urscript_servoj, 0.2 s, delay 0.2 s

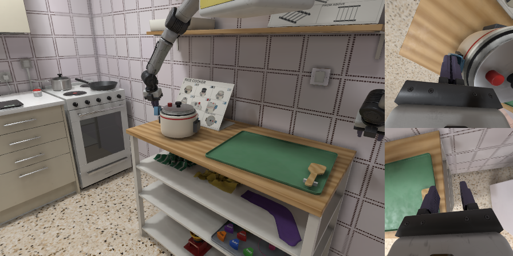R joints 41 42 -98 100 -11 -39 -99, 437 -146 1068, 62 34 -71, 48 -88 -1, 45. L joints -18 71 -99 60 -77 -39 48, -110 719 1010, 23 26 -94, 77 -64 1, 2. Torso joints 738. Base. Camera -420 -624 1372, 35 87 -35, 93 -37 0
servoj([0.7160, 0.7359, -1.7023, 1.7485, -0.1895, -0.6792, -1.7239]) # right
rq_move(132) # right
servoj([-0.3168, 1.2386, -1.7324, 1.0457, -1.3354, -0.6808, 0.8298]) # left
rq_move(250) # left
set_torso([0.738])
set_base([0.000, 0.000, 0.0000])

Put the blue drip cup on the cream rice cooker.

servoj([-0.3200, 1.2104, -1.7198, 1.0125, -1.3010, -0.6852, 0.8059]) # left
rq_move(255) # left
set_base([0.000, 0.000, -0.0002])
